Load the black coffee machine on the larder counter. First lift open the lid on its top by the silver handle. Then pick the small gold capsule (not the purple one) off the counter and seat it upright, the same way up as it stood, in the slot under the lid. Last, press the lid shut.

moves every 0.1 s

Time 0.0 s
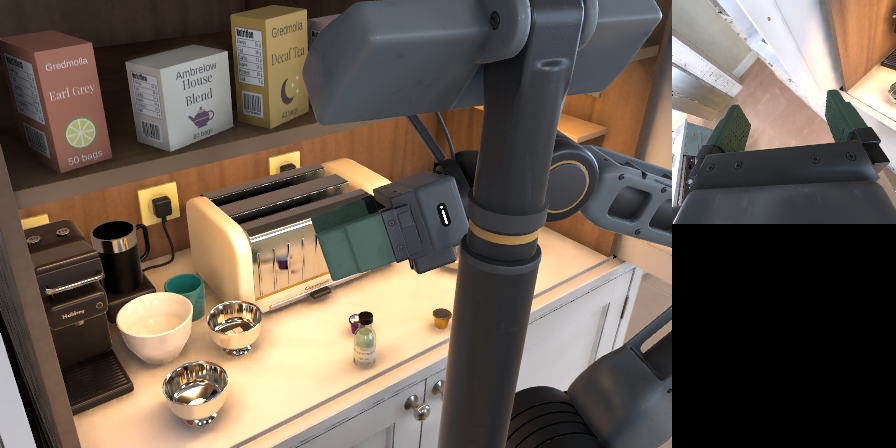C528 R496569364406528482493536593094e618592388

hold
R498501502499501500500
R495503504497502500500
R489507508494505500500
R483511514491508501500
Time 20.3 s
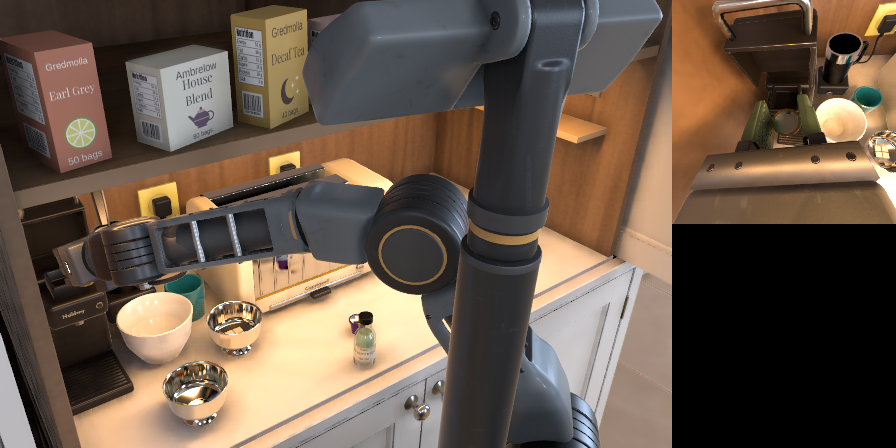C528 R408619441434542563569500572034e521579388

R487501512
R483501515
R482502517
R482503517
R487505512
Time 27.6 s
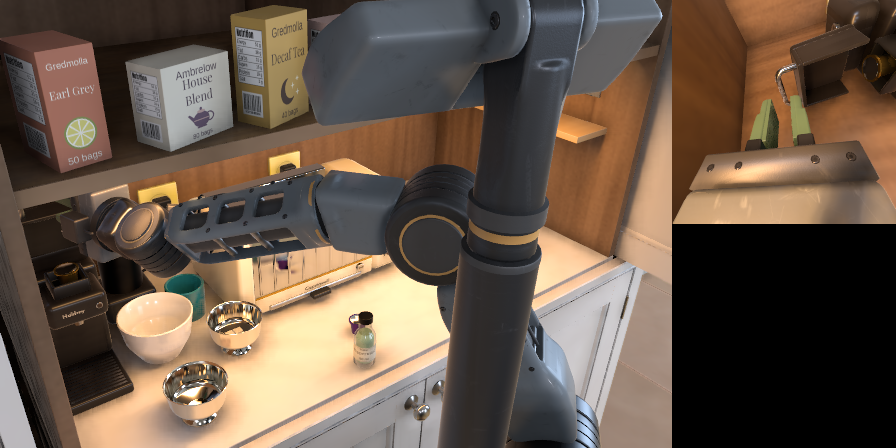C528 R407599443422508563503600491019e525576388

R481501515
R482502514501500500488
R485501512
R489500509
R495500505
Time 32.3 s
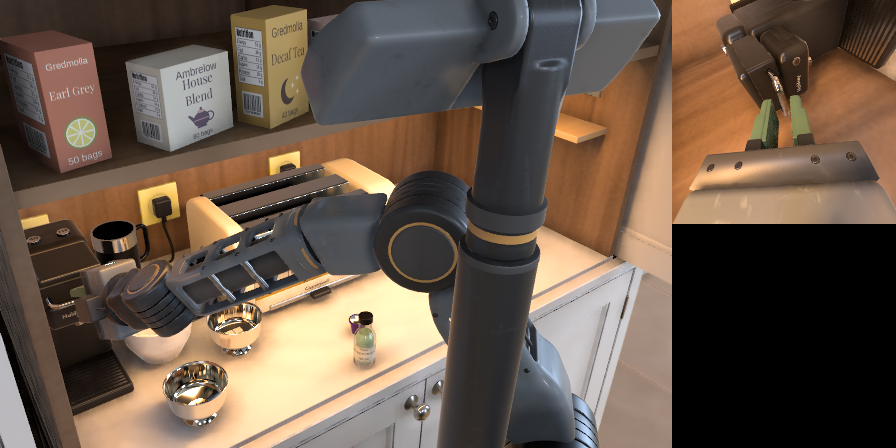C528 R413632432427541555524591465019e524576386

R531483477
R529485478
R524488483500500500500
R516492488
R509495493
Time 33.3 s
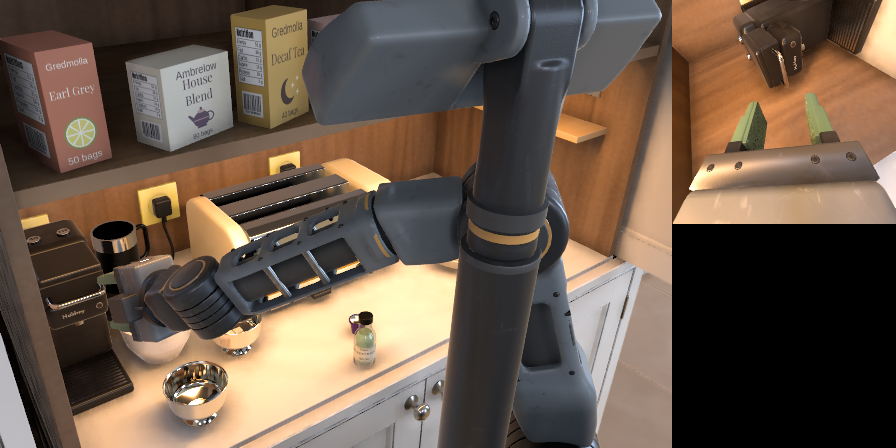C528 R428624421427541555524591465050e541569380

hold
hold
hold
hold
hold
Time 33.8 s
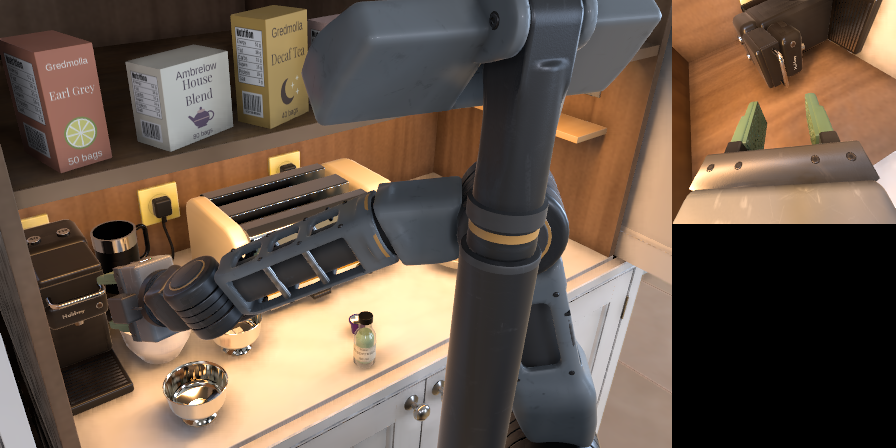C528 R427624421427541555524591465050e541569380

done
